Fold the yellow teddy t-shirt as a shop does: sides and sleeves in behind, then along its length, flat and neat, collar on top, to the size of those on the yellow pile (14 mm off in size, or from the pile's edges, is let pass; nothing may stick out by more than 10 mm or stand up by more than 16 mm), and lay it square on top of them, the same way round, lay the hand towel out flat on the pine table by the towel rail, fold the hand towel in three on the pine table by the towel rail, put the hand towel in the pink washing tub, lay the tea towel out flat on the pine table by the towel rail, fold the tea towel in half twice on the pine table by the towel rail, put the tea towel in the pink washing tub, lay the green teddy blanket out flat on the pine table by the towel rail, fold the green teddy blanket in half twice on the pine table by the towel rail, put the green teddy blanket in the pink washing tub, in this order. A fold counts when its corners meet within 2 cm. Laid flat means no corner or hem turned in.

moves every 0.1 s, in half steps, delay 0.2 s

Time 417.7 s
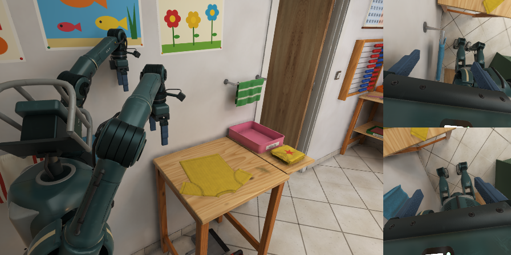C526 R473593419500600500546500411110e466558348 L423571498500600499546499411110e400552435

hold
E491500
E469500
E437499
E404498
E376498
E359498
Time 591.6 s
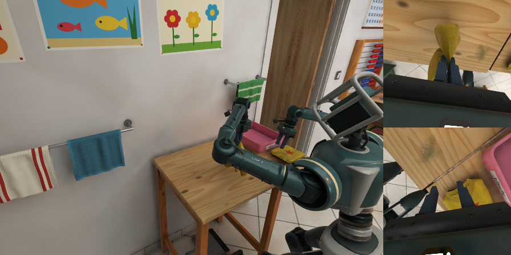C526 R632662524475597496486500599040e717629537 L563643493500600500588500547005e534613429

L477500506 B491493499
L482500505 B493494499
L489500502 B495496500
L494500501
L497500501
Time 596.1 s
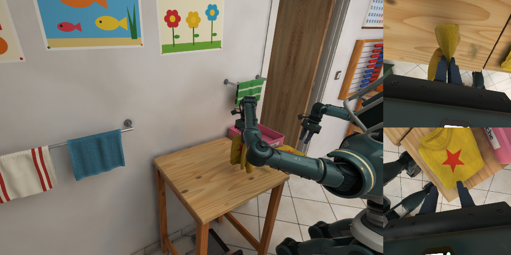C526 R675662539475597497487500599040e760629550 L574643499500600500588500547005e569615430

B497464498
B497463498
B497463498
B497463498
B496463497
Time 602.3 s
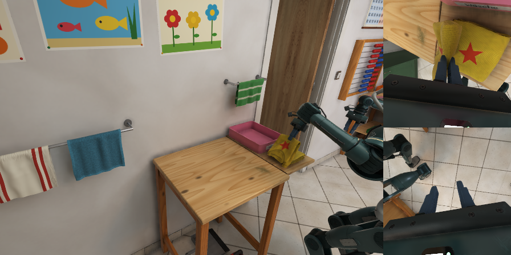C526 R763659570474597497490500599040e846628550 L655662540450583473572556540005e644597492

L527528514489500522500e562516544
L525526513490500517500e553524539
L515516509494500510500
L505506503
hold
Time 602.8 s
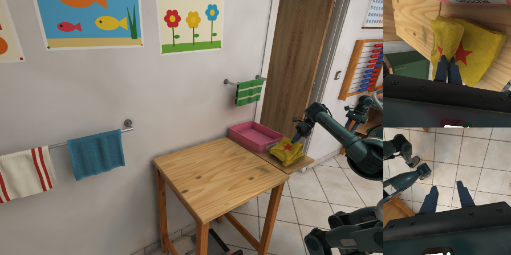C526 R763659570474597497490500599040e846628550 L662670544436569465560572533005e660601504

hold
hold
hold
hold
L506508501497502505500
L514516504494504510500
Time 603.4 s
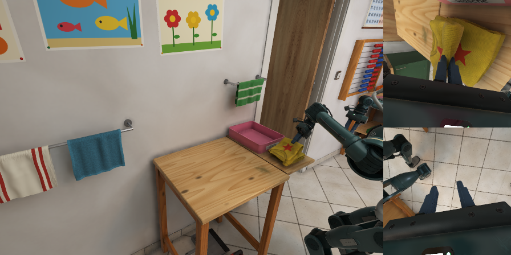C526 R763659570474597497490500599040e846628550 L662670544436569465560573533005e661602505

L517520506493504512500
L517518506496504511500
L514518504497506510500
L512516503497506510500
L512516503496504507500
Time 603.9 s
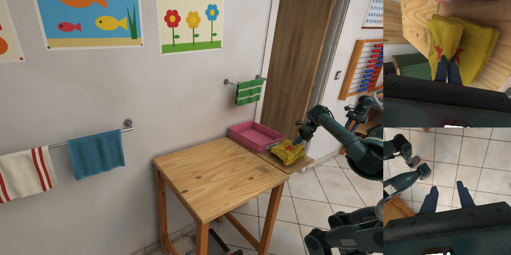C526 R763659570474597497490500599040e846628550 L666674545429561465555579528005e667606509

L512516503496504507500
hold
L503504499
hold
L500500500
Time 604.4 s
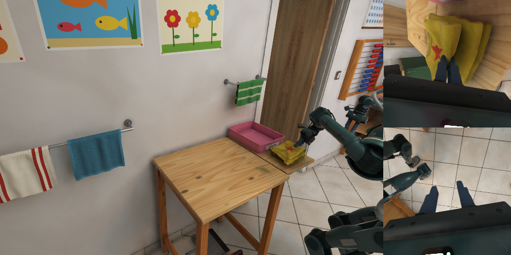C526 R763659570474597497490500599040e846628550 L668678546425556465551583524004e672610512

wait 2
L503502502
L509504505499498502500
L511504504
L511504504
hold
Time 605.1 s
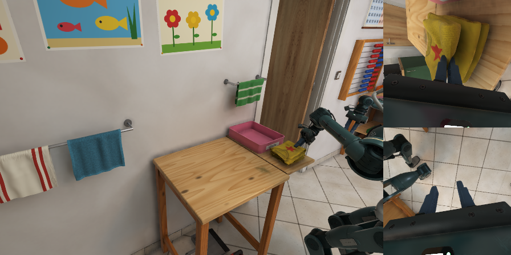C526 R763659570474597497490500599040e846628550 L669678546425556465550583524004e673611512

hold
hold
hold
L500500500500500500512
hold
hold
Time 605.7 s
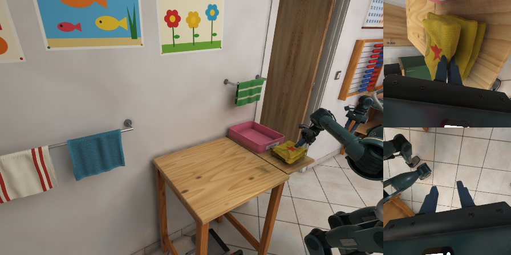C526 R763659570474597497490500599040e846628550 L671679547425556465550583524006e674612512

hold
L503498502501500498500
L512496507502500497500
L517492510502500497500
L520492510502500497500
L520492510503500495500
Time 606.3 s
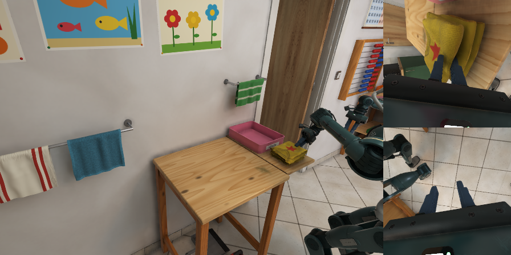C526 R763659570474597497490500599040e846628550 L672678547426557465551582524016e675612513

L520490510502500492500
L519490511502500492500
L519490511502500492500
L518484509506498487500
L511472504510496480500e479468488
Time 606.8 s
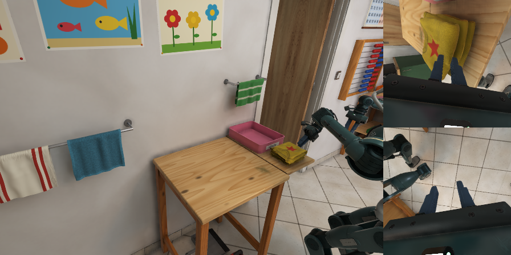C526 R763659570474597497490500599040e846628550 L677676550429562466556579526016e677611513

L505462503512496477500e467458480
L505460503513496475500e462460477
L505470503510498480500
L502486501
L500496500501500498500
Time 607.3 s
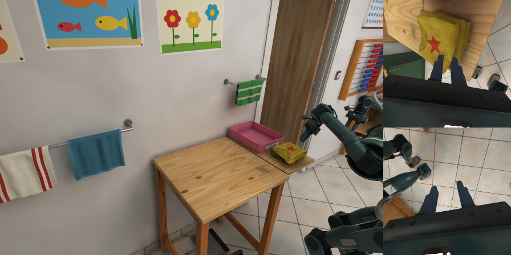C526 R763659570474597497490500599040e846628550 L680668552442576471568565534016e671604509

L500500500
hold
L495498492503498495511
L487490478508498484500
L479482469512498477518
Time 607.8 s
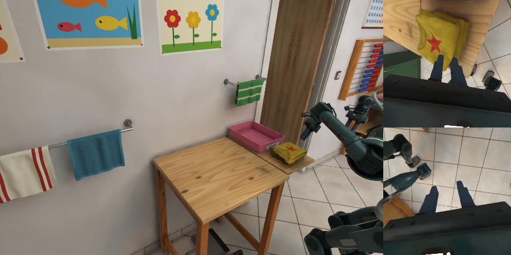C526 R763659570474597497490500599040e846628550 L680666552445579472570562536016e669602508

L477480465514498473500
L479480464514498473514
L480480464514498473500
L478484463514498473512
L472492462511500474500e429496432
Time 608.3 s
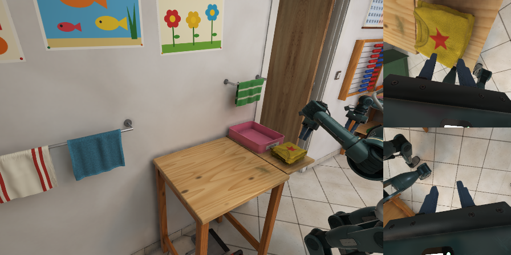C526 R763659570474597497490500599040e846628550 L675662544462591481580542543047e651596497

L468498460511500474511
L468500460514500473500
L470500461514500473512
L470500461513500475500
L476500469510500480500
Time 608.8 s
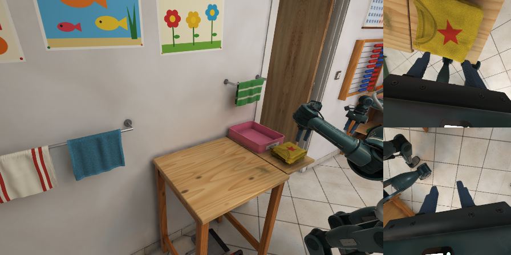C526 R763659570474597497490500599040e846628550 L667660533489599495587513547074e628598473

L489500484
hold
hold
hold
hold
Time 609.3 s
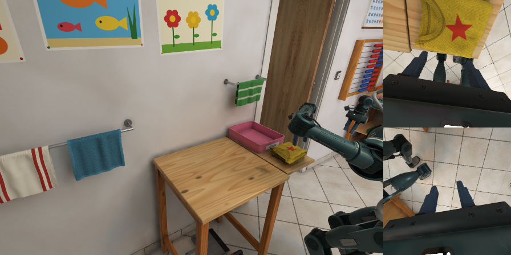C526 R763659570474597497490500599040e846628550 L664660527500600500588500547080e623601465

hold
L497500501
hold
hold
hold
L477502500506500490492
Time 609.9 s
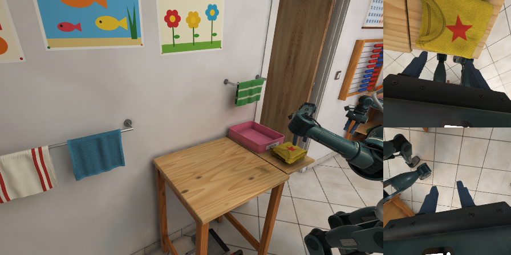C526 R763659570474597497490500599040e846628550 L663660527500600500588500547080e623601465

L453502500511500478485
R498500499 L442504500514500473500
L443504501515500474488
L443502501515500474500e481530442
L444502499514500473492
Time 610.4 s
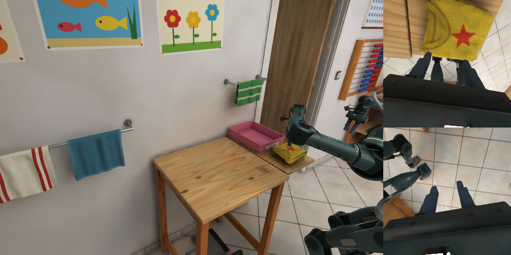C526 R762659570474597497490500599040e846628550 L654661527515599508587483547061e618607456

L444502499513500475500
L446504500513500475495
L454512503515498474500
L464522502515498474495
L468524502514500473500
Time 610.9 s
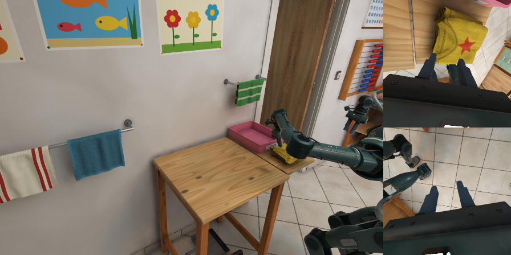C526 R763659570474597497490500599040e846628550 L639662527538590520579457543045e614615443

L470524503514500473495
L470524503515500474500
L470524503515500474495
L470524503514500473500
L470524503514500473495
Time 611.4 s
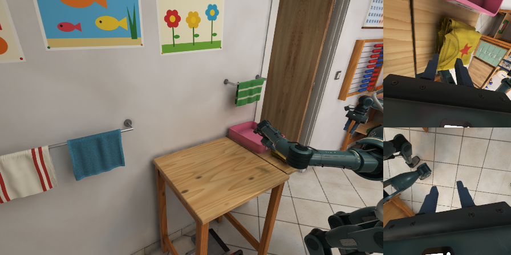C526 R763659570474597497490500599040e846628550 L631668528559574532566433535031e613624437

L469522500514500473500
L471520501513500475500e501522514
L483514501509500485500e500510512
hold
hold
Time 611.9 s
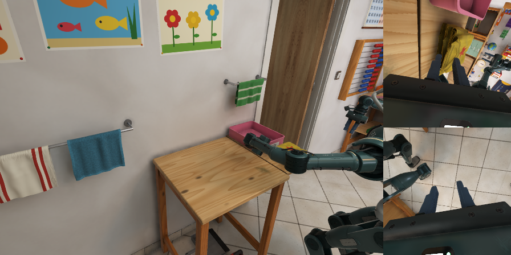C526 R763659570474597497490500599040e846628550 L623674528574554540547416526025e613632439

L500498500
R494500499e498488503 L502500497499500502503e499488497
R459502494501498503500 L516498484497498510500
R421502487500494507500 L529498471494496517503
R404504482499492506500 L533500464492496521500
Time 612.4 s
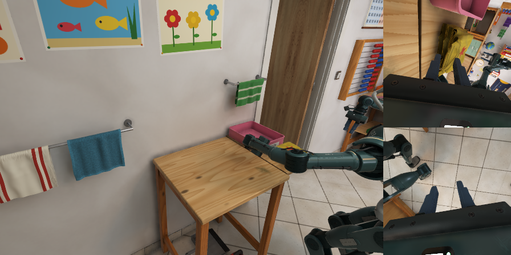C526 R761659570474596497490500599040e845627550 L623674528574554540548416525028e613631439

R401502482498494508500 L533496464491496523500
R401502482499494509500 L536496463489496522500
R402502481499494509500 L536496463492496521505
R401502482499494509500 L534496462492496521500
R401504482499494509500 L535498465492496521500
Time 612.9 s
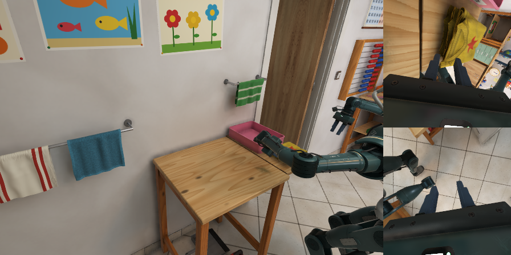C526 R735660565467594494483500599040e828629565 L633673518560571538562429534034e614627426

R403506479499494509500e418502528 L537502473491496523500
R402510476498494511500 L536510482488498523500
R402510476498494511500 L536512487490498524500
R403512474498494511500 L538514488490498524500
R403512474498494511500 L538510488490498524500
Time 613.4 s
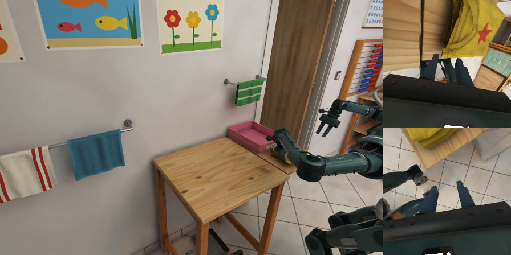C526 R709661559461591490477501597040e805630573 L643674511542585533574447541035e616625418

R403512474498494511500 L536510487490498524500
R402512476498492511500e422504497 L536512487490498524500
R403512474499492509500e422502493 L535512488492498525500
R412514472500494507500e421508487 L526516495492498525500
R419516468499496506500 L518520501493498524500e495480551
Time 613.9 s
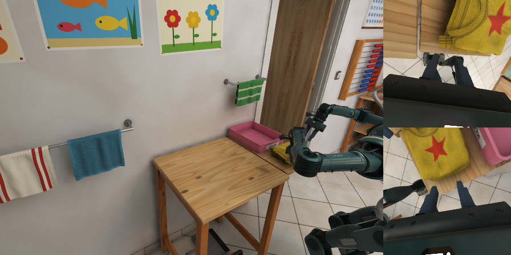C526 R682665552454588485471501596040e782634575 L652677508520595526583470547035e614623423

R422518467500496504500 L513522506494498522500e495482551
R422518467500496504500 L512522507494498522500
R422520467500496504500 L513524506494498522500
R430520469500496504500 L512522507494498522500
R456510480 L507514504496500514500
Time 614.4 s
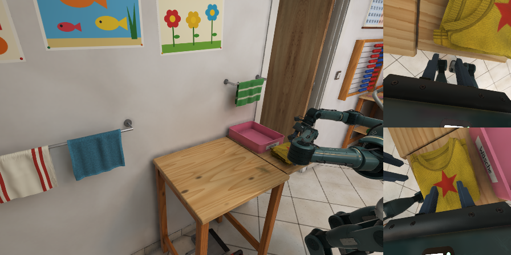C526 R660669543451586482467500594040e761636570 L657683509498598520586492550035e613619437

hold
hold
hold
hold
hold
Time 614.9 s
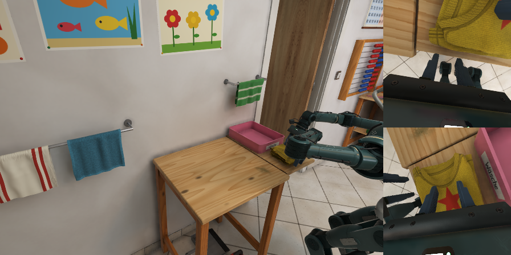C526 R653671539450585482465500594040e752637565 L658685509490598518587500550035e614619445

R501504498497486505500 L500504500510500506500
R503508499494472510500 L499510502521500512500
R504510498493466512500 L498512503526500515500
R504508498493468512500 L498510503524500514500
R503512499496480507500 L498506503515500509500
R503514499 L499506502
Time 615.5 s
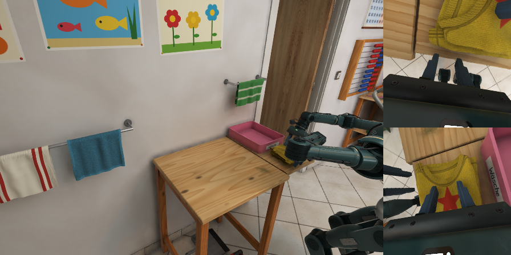C526 R653672539449581471451500587040e754641566 L658687510483594530587500550035e613621444

R500516500 L499508502
R500518500 L499508502
R500516500 L498506503
R500514500 L499506502
R500510500
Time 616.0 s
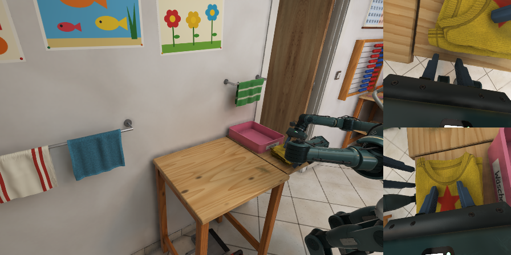C526 R653676539449579465443500582040e755645565 L657689510479591536587500550035e613623444

L500502500
hold
hold
R500506500 L499500506
R500508500 L496500511
R500508500 L495500509
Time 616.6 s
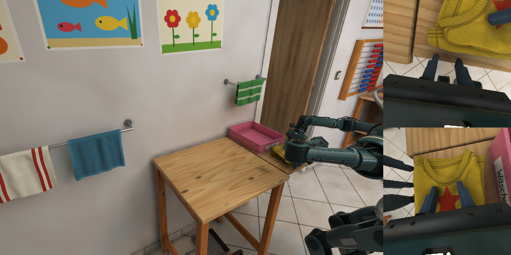C526 R653678539449579465443500582040e756646565 L657689511479591536587500550035e613623444

hold
hold
hold
L498500503
L497500505
L498500508
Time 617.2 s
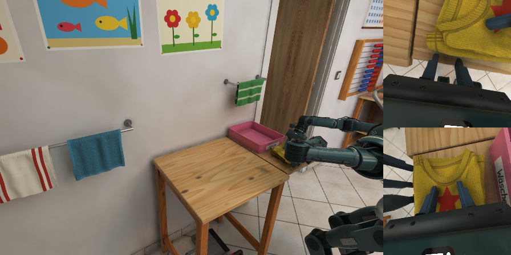C526 R653679539449579465443499582040e756646565 L657689512479591536587500550035e613623444

L498500508
L496498507
L497494505
L497492505
L497494505
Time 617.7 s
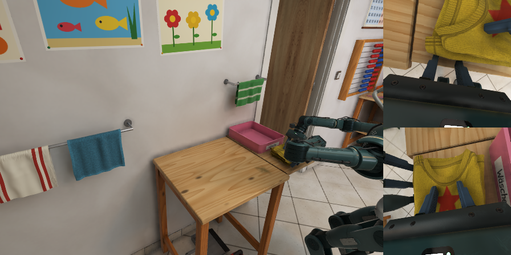C526 R653679539449579465443499582040e756646565 L656689514479591536587500550035e613623445

L499494506
L499494506
L497492505
L497492505e500490500
L499494506e499490502
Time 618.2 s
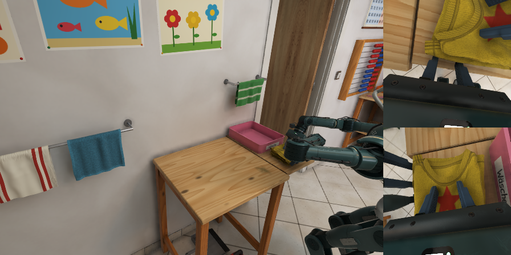C526 R653679539449579465443499582040e756646565 L655687515479591536587500550035e613622446

L499494506e501494503
Re500496500 Le501500498
hold
hold
R500506500498500499500
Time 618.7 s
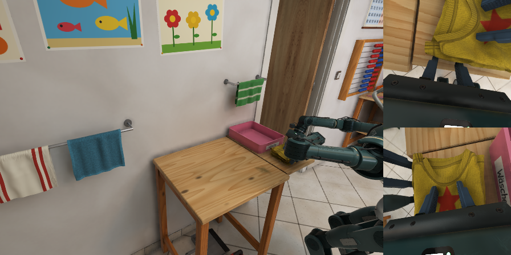C526 R653678539449579465443499582040e756646565 L655686516479591536587500550035e614620446

L500500500
L504492493
L507480485
L505462484491500495500
L501448487483500490500
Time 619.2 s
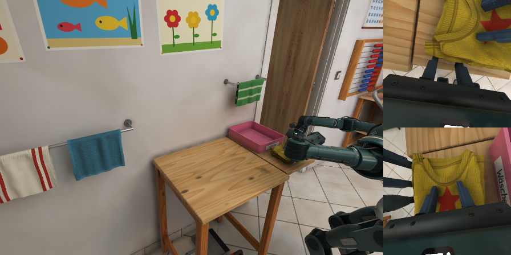C526 R653678539449578465443500582040e756646565 L655685516479591536587500550035e614620446

L498440492478500487500
L498442492479500488500e507464500
L500464496486500492500
L501488498
hold
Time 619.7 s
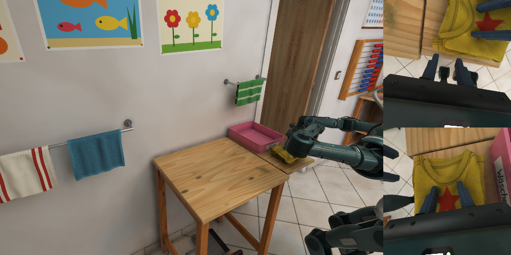C526 R653678539449578465443500582040e756646565 L656672512487596523587500550035e614613443

hold
L488502497504500489497
L477502495507502476500
L473502495509502470500
L474502496509502470500
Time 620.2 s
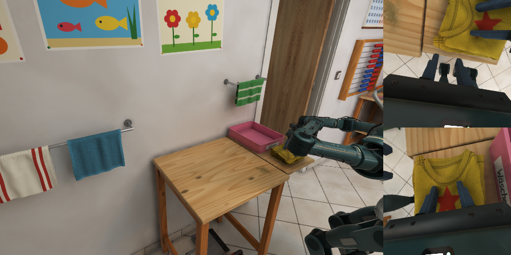C526 R653678539449578465443500582040e756646565 L655670512491597522587497550035e614613441

L474502493509502470500
L474500493509502470500
L473500495509502470494
L473500495509502470491
L473500495508502472500
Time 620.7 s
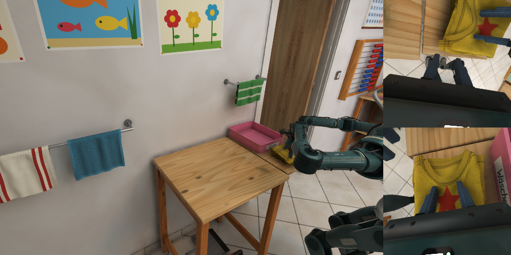C526 R653678539449578465443500582040e756646565 L648670510518594529583469547032e615621423

L474500496508502472500
L481508500510502471500
L488516504512504472497
L491520506512504472500
L493520508511504474500
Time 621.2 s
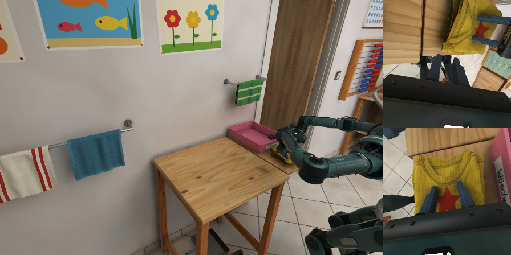C526 R653678539449578465443500582040e756646565 L642671509546581537570442540021e617625414

L491520506511504474500
L493520508512504472497
L491520506510504471500
L491518506511504474500
L491518506511504474500
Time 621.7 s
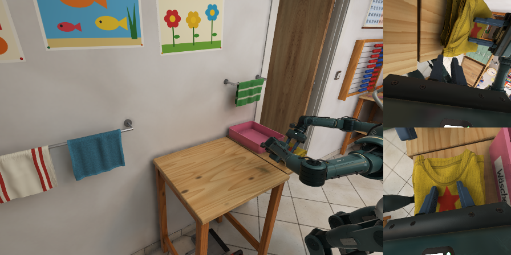C526 R653678539449578465443500582040e756646565 L640676511564564542556423531017e616628415

L491518506511504474500e494510522
L495512504508502484500
hold
hold
hold
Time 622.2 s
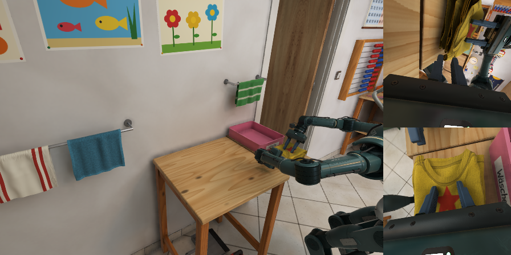C526 R653679539449578465443500582040e756646565 L638680512578544545538410522017e615631420

L514506504
L528510508
L527510509
L520508510
L517508510
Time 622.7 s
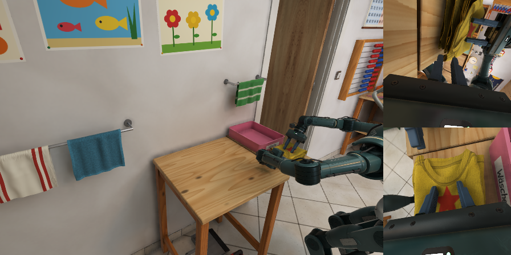C526 R653678539449578465443500582040e756646565 L641681513578544545538410522017e615631420

L516506508500500500482
L509502505
hold
hold
hold
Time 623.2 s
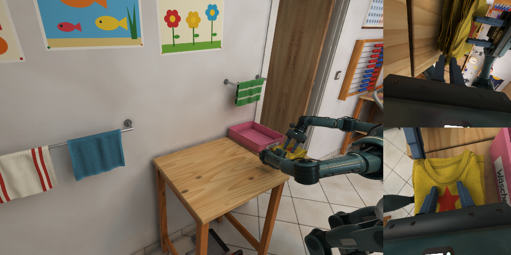C526 R653678539449578465443500582040e756646565 L645683515578544545538410522007e615632422

L500500500
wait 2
L497498505
L492498509
L490498513
L493500512
L493500512
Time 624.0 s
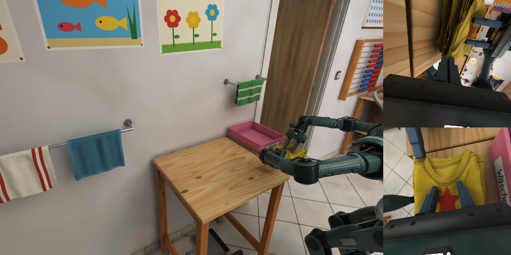C526 R653678539449578465443500582040e756646565 L645682516578544545538410522002e615632423

L493500512
L493500512
L493500512
L493500512
L493500512
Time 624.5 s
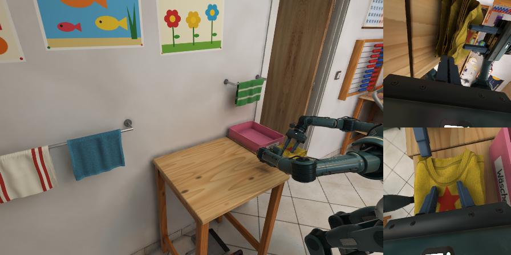C526 R653678539449578465443500582040e756646565 L643682519578544545538410522002e614632426

hold
hold
hold
hold
hold
hold
